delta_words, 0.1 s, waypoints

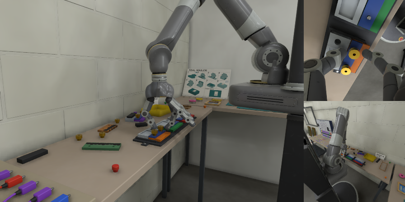R 38 231 796, 5 100 -1, 99 -5 -14, 32, tips 0 -29 176, 30 125 157, 0 27 178, -30 125 157. Base. Camera 1085, 0 17 99, 100 -1 0

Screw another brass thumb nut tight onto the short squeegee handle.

R left 1 away 1 tipaway 0 close 2t500502500i500500501m500497500r500500500 B500500500
